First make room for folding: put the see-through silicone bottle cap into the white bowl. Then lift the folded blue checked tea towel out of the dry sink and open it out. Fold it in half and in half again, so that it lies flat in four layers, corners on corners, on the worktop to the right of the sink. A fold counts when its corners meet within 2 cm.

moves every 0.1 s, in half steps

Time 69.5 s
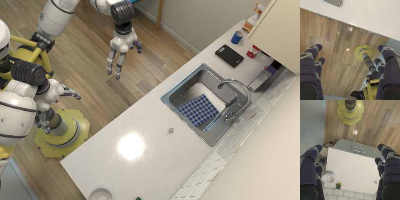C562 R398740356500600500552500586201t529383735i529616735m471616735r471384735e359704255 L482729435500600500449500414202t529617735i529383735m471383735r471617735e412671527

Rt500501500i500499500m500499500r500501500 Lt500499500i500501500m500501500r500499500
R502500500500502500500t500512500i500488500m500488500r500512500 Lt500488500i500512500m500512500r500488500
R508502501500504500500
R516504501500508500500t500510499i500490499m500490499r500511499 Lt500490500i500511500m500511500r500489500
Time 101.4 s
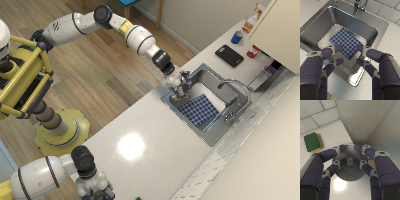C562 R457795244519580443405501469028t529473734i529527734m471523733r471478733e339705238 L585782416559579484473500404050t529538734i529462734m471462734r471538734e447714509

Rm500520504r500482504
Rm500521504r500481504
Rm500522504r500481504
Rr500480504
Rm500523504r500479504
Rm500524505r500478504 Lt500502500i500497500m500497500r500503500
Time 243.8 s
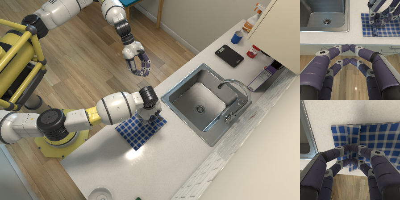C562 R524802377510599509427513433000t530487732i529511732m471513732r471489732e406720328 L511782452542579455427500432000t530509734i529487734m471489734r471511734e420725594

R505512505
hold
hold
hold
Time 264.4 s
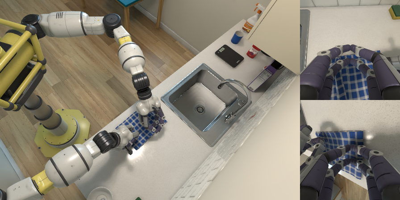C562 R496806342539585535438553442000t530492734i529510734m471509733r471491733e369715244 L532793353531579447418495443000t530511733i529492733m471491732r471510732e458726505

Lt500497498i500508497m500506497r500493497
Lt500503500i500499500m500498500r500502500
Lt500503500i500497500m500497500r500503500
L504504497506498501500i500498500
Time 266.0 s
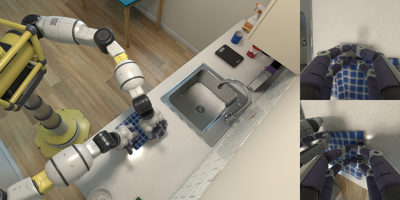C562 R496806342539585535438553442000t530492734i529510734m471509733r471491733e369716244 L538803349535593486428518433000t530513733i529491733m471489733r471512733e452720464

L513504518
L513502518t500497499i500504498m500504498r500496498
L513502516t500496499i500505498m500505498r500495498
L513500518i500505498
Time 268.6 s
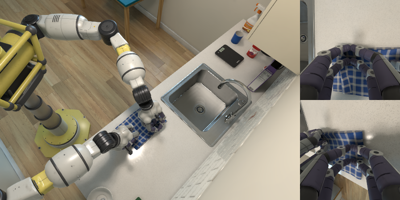C562 R496806342539585536438553443000t530492734i529510734m471509733r471491733e368716244 L535804361533593483427513432000t530512734i529490735m471490734r471512734e456719482

L484500511
L486500511
L487500508
L491500508
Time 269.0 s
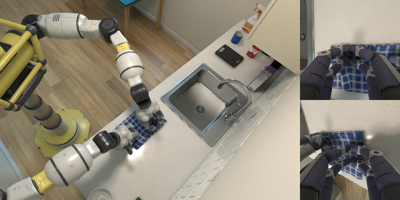C562 R495806342539585536438553442000t530492734i529510734m471509733r471491733e368716244 L532804364533593483427513432000t530512734i529490735m471490734r471512734e456719486

L495500505
hold
hold
hold
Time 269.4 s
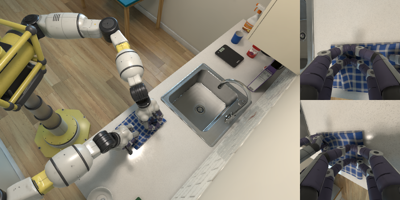C562 R496806342539585535438553442000t530492734i529510734m471509733r471491733e368716244 L531804364532593483427513433000t530512734i529490735m471490734r471512734e456719487

L504500497
L507500495
L512500490
L516500487
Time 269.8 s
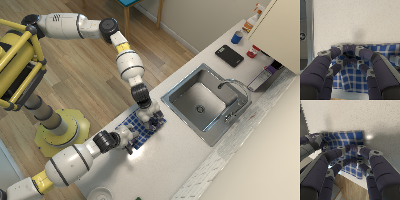C562 R496806342539585535438553442000t530492734i529510734m471509733r471491733e368716244 L533804363532593483427512432000t530512734i529490735m471490734r471512734e456719485

L518502487e496500478
L518502489e496496478
L518500489e496500480
L516498487
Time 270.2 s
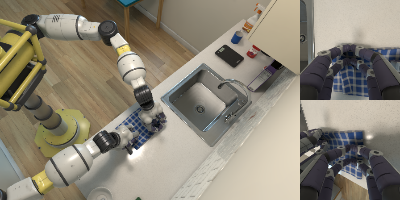C562 R496806342539585535438553442000t530492734i529510734m471509733r471491733e368716244 L536804361532593483427512433000t530512734i529490735m471490734r471512734e455720480

L516500489
L519500493
L521500494
L521500494
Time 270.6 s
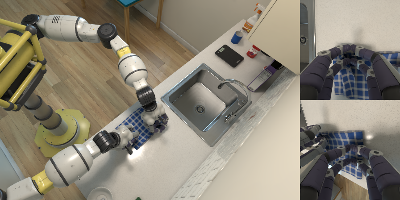C562 R495806342539585535438553442000t530492734i529510734m471509733r471491733e369716244 L540804359531593483427512433000t530512734i529490735m471490734r471512734e455721475

L521500494
L520500496
L516500497
L514500498
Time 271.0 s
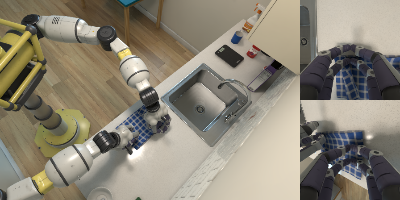C562 R496806342539585535438553442000t530492734i529510734m471509733r471491733e368716244 L544804358531593483427512433000t530512734i529490735m471490734r471512734e454723472

hold
hold
hold
hold
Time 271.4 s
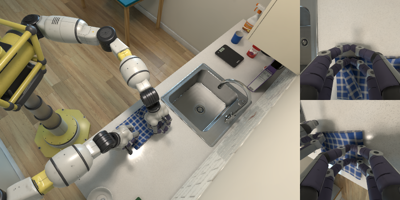C562 R496806342539585535438553442000t530492734i529510734m471509733r471491733e368716244 L545804358532593483427513433000t530512734i529490735m471490734r471512734e454723471

L503500504
L506500509
L507500515
L509500517
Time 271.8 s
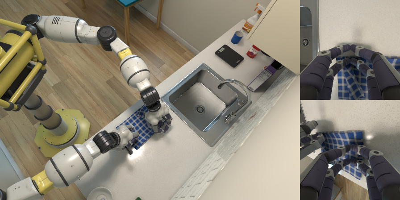C562 R495806342539585535438553442000t530492734i529510734m471509733r471491733e368716244 L546804359532593483427513432000t530512734i529490735m471490734r471512734e454723473

L509500517
L511500516
L513502516
L515502516
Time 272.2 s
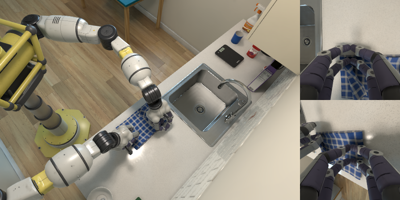C562 R495806342539585535438553442000t530492734i529510734m471509733r471491733e368716244 L548804363532593483427513433000t530512734i529490735m471490734r471512734e455723475

L512502512e500494502
L508500509
hold
L502500502
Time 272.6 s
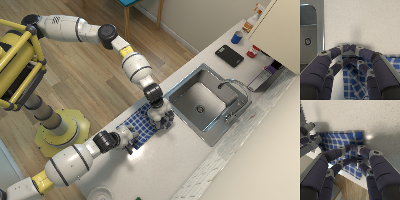C562 R495806342539585535438553442000t530492734i529510734m471509733r471491733e368716244 L550804365532593482427512433000t530512734i529490735m471490734r471512734e455723476

hold
L500500500
hold
hold
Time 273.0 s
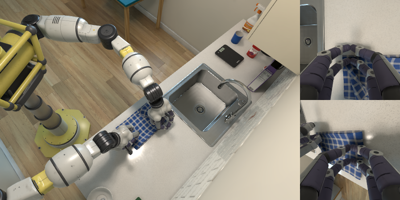C562 R495806342539585535438553442000t530492734i529510734m471509733r471491733e368716244 L550804365532593483427513433000t530512734i529490735m471490734r471512734e455723476

hold
R500498500
R500492500
R500482500
R500476500
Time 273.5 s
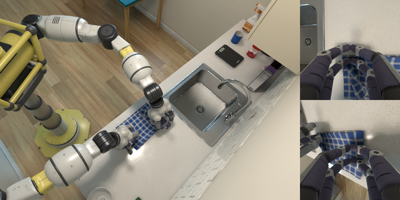C562 R495805342539585536438553443000t530492733i529510734m471509733r471491733e368715244 L550804365532593483427513433000t530512734i529490735m471490734r471512734e455723476

R501470506498502498500
R500470512493504495500t500536479i500448467m500452469r500547470
R500470524488508488500t500521487i500464479m500468481r500532481
R500476533483512485500t500492497i500500495m500502496r500498496
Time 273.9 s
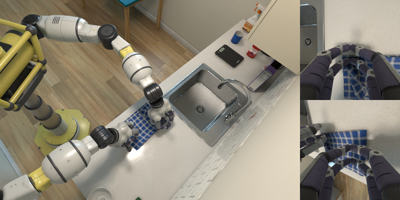C562 R496799344544584531438553442000t530492733i529510734m471509733r471490733e368709245 L550804365532593483427513433000t530512734i529490735m471490734r471512734e455723475

R499478541478516482500t500474500i500526500m500527501r500473501e519422549
R500480545474516478500t500471502i500530502m500530502r500471502
R500484547472518479500t500479503r500476504
R502490544474518478500m500510501
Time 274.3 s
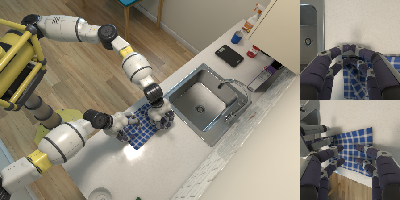C562 R497794352558581511439552441048t530463734i529536734m471536734r471464734e373695257 L550804365532593483427513433000t530512734i529490735m471490734r471512734e455723475

R508494543476516478500
R510500543476516480500i500500501r500499500e549472591
R511500541476516480500t500501500m500499500r500501500e550478599
R513504540476516480500i500499500r500501500e551488603
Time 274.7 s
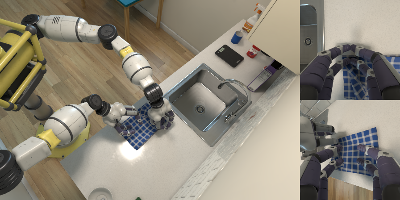C562 R499793359570571491439552440052t530461735i529539735m471539734r471461735e382689274 L550804365532593483427513433000t530512734i529490735m471490734r471512734e455722475

R515508540478516482500e549498603
R519508539479514483500
R527506538483510487500
R533506539488506490500
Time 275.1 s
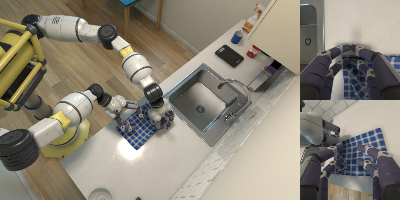C562 R503794366576560475440550438050t530462735i529538735m471538734r471462735e392690293 L550804365532593483427513433000t530512734i529490735m471490734r471512734e455723475

R545508535493504495500
R548510532
R548510528500500498500
R542508521e514518530
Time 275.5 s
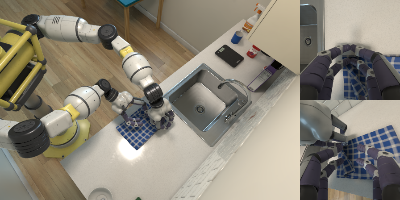C562 R513796373576558471439549438050t530462735i529538735m471538734r471462735e397695305 L550804365532593483427513432000t530512734i529490735m471490734r471512734e455723475

R539506511e508510521
R535506504
R530506497
R524506496
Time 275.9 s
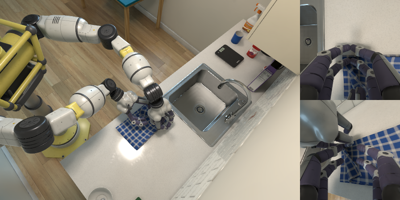C562 R521797374576558471439550438050t530462735i529538735m471538734r471462735e399698309 L550804365532593483427513433000t530512734i529490735m471490734r471512734e455723475

R516504499
R510502500
hold
hold
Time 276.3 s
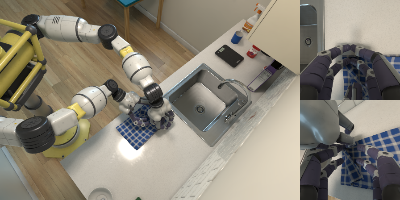C562 R524797374577558472439550438050t530462735i529538735m471538734r471462735e399699309 L550804365532593483427513433000t530512734i529490735m471490734r471512734e455723476

hold
R502500502
R505500505
R508500509
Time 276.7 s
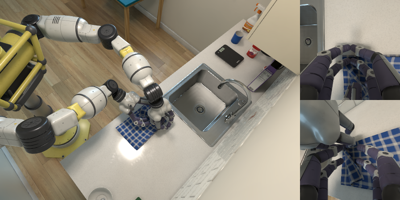C562 R524797374577558472440550438050t530462735i529538735m471538734r471462735e399699310 L550804365532593483427513433000t530512734i529490735m471490734r471512734e455723476

R510500512
R513500514
R513500516
R513498516
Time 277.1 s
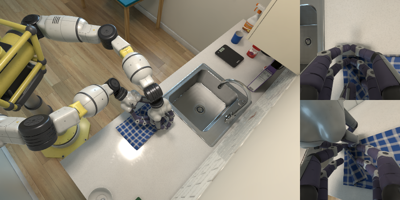C562 R527797377577558472439550438050t530462735i529538735m471538734r471462735e400701313 L550804365532593483427513433000t530512734i529490735m471490734r471512734e455723475

R509496519
R509496517
R511494516
R511494516
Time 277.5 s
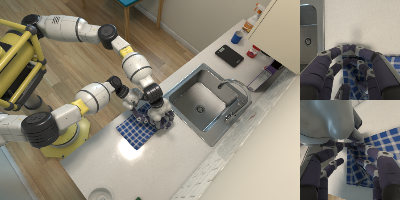C562 R529796381576558472439550438050t530462735i529538735m471538734r471462735e401702316 L550804365532593483427513433000t530512734i529490735m471490734r471512734e455723475

R509492519
R509492519
R509494519
R509496515
